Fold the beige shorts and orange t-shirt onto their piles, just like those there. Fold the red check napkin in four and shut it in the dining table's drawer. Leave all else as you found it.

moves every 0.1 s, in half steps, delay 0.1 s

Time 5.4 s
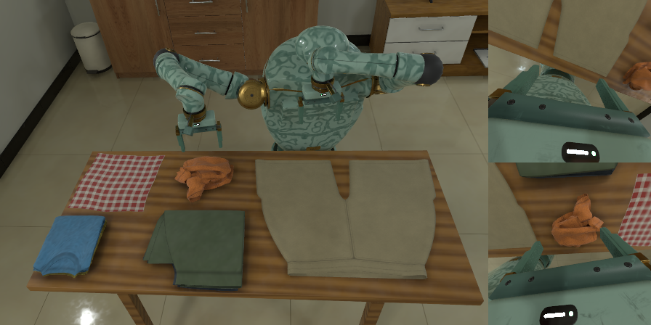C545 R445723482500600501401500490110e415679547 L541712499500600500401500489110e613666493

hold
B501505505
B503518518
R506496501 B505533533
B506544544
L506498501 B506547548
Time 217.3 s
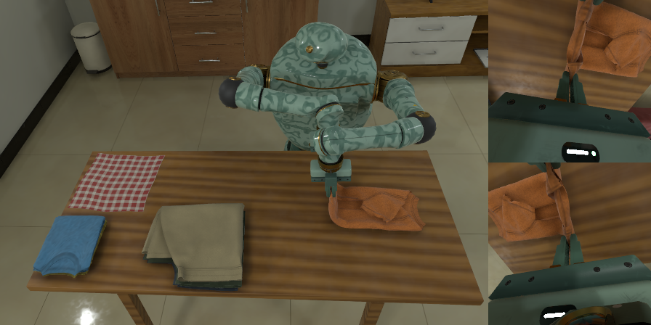C545 R548739471509599491401510510005e474680498 L545739441510600499599490489005e607696465

B496542500
B496549500
L500498502500500502500 B495553500
B495554500
R502498502 B495551500
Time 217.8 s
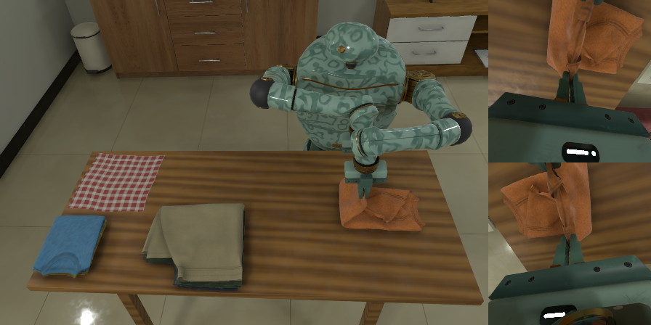C545 R577739467508599491401509510005e503680495 L574738438509600499599491489005e636696462

L500500500 B496544500
B497533500
B498521500
hold
hold
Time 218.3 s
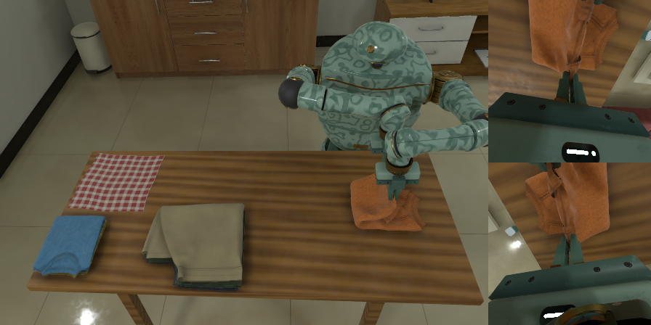C545 R593739466508599491401509510005e519680493 L590739436508600499599492489005e652697460

hold
hold
hold
hold
hold
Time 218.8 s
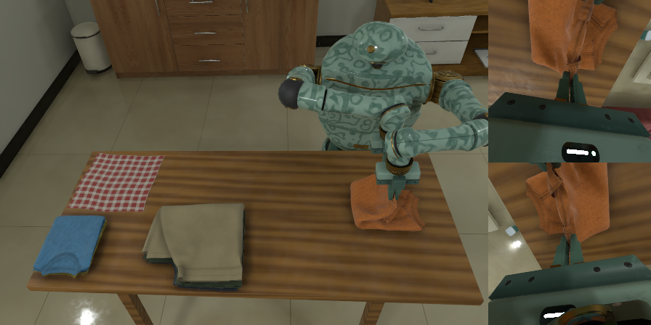C545 R592739466508599491401509510005e519680493 L589739436509600499599491489005e652697460

hold
R512504500501500506500 L512504500501500506500
R525512498500502512500 L522510500500500512500
R537520496501502518500 L535518498501500518500
R541524497503502521500 L541524497503500521500
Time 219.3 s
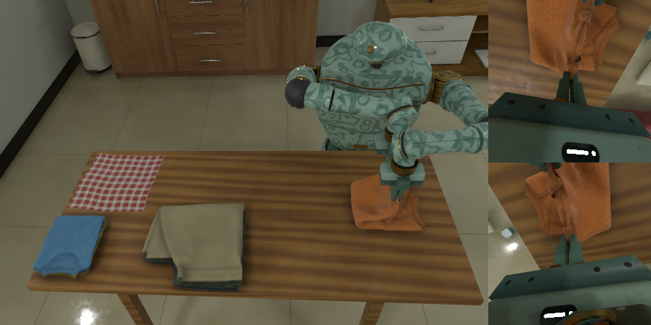C545 R596741465502600491401503511005e524679492 L592740435503600499599497489005e656699460

R541532497502502523500 L541530495502500523500
R539536499500502522500 L539534497502500525500
R537540498499502518500 L535540498503500521500
R533544497500502514500 L533544497501500516500
R527546498500500512500e554544491 L529546499502500514500
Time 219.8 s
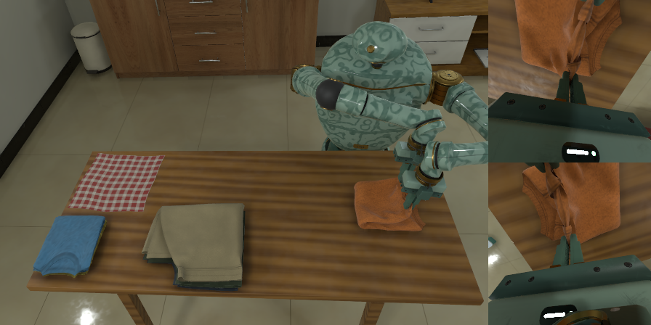C545 R606751464482598493402484513005e547681491 L603750434483598501598517489004e676713461

R525548498500500512500e540558489 L525546498502500514500
R519546497501502508500e531562487 L518544499500500512500
R514540500499500506500e524548492 L514540500500500510500
R508532501499500504500e515536494 L508530499501500506500
R506522501e509534493 L506520499501500504500
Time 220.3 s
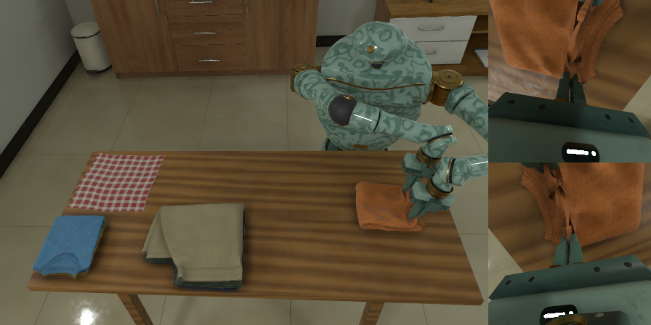C545 R612763463474596493404475513005e557695488 L609763434472596502595528489004e686724466

R502510500500500502500e503522496 L502510500
hold
hold
hold
R505500497499500492500 L504500499497500491500
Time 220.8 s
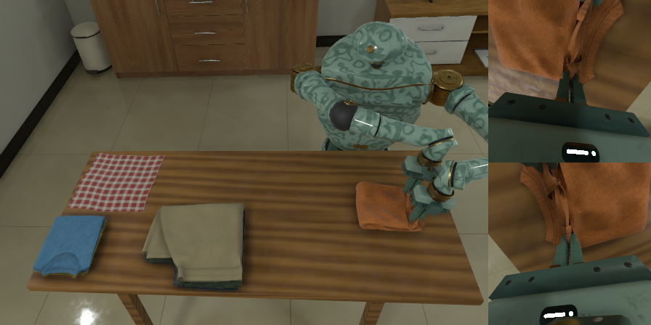C545 R612766463473596493404475513005e558700488 L609765433471596502595529489004e687726467

R509502495499498484500 L509502497497500483500
R505502497498498486500 L507500497498500487500
hold
hold
hold
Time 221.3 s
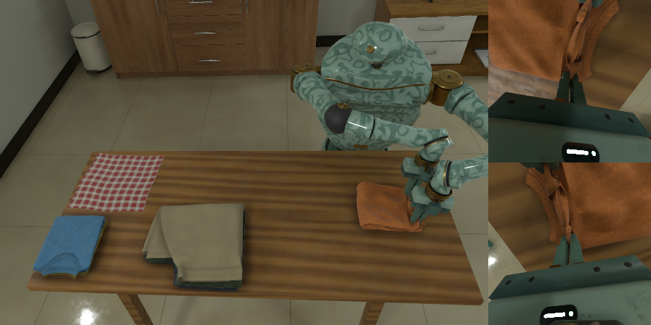C545 R614766462482598492402483513005e554701486 L611765433479598501597521489004e685724465

R500500502500500500519 L500500502500500500519
R502500500 L502500502
R504498501 L504500501
L504498501
R502498502
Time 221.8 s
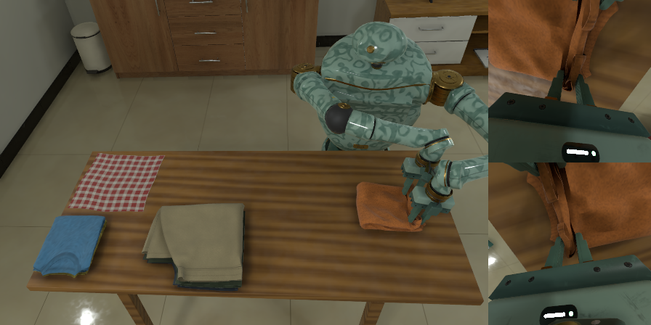C545 R614766462482598492402483512024e555701486 L611765433479598501597521489023e686724466

hold
hold
R506500499499500494500 L506500501499500492500
R513502498500500488500 L512502500499500482500
R519504497499498480500 L521504497498500475500
R529506497498498473500 L531506497497500469500
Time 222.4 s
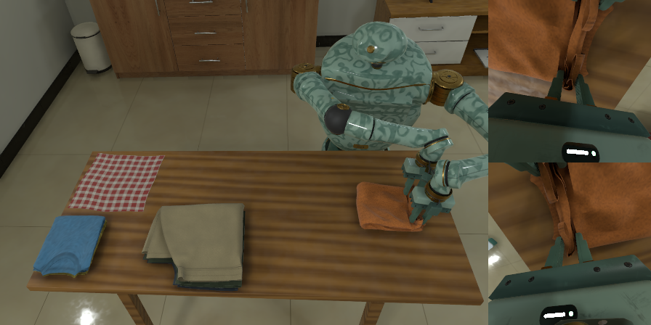C545 R616766462487599492402488513024e554702486 L613765433485599501598515489023e685722465

R539504497497498471500 L541504497497500467500
R547502496497498471500 L547500496497500469500
R545496496498498477500 L545494496498500475500
R537486496499498484500 L535484498499500484500
R516470501 L516470501
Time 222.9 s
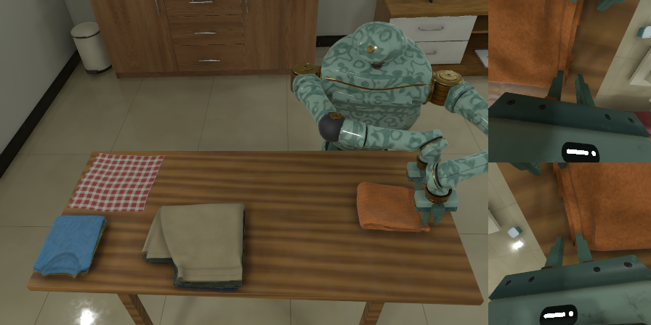C545 R627767461512599491401513510024e551709485 L624766431514599499598486489023e682712463

R495458505498500498500 L497458504500500498500
R485456506 L485458506
R485462506 L483464505
R487474506 L487474504
R491482505 L491480505
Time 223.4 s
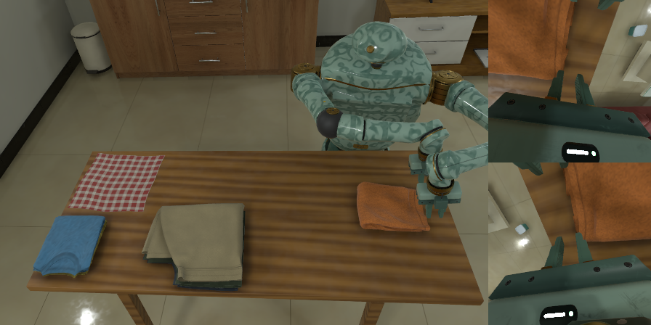C545 R626758462515598490402516510024e548704485 L623757432515599499598485489023e680707463

R496490501
L498496502
hold
hold
R479494506500500498530 L479496505500500498530
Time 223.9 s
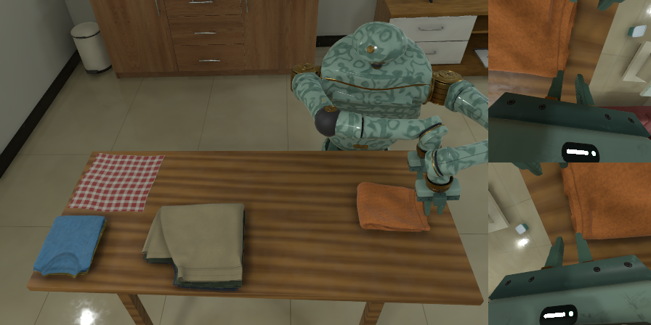C545 R625755462515598491402516510024e546702485 L622754432515599499598485489023e679706463

R454490508499500496500 L454492508499500496500
R429490510499500494500 L429490510499500494500
R416490514499498494500 L415490512499500494500
R408494515501498494500e395512508 L407494512499500492500
R406498514501500494500e398520515 L406496514499500492500
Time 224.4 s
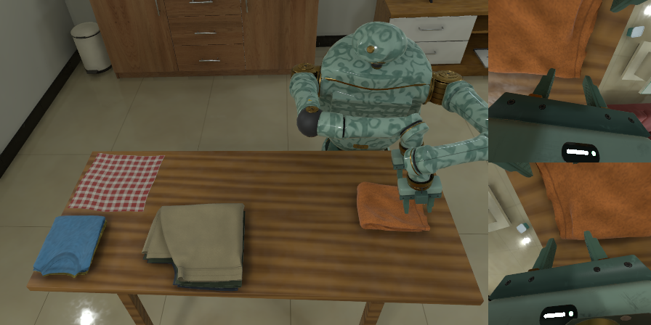C545 R611753464519598490402520509054e529701484 L608753434519598499597481489053e665703460

R407502512501500494500 L407500512499500494500
R409506513501500494500 L409504513499500496500
R417510512501500496500 L417508512499500496500
R427512510501500496500 L429512510499500496500
R446508507 L448510507
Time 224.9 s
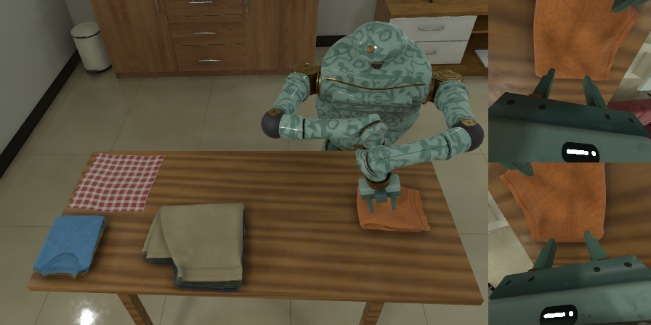C545 R587754467525596490404526509054e503707491 L583754437526597499596474489053e637702461

R464506506500500498500 L465506504498502500500
R483504505 L484502501
L496500501
hold
hold
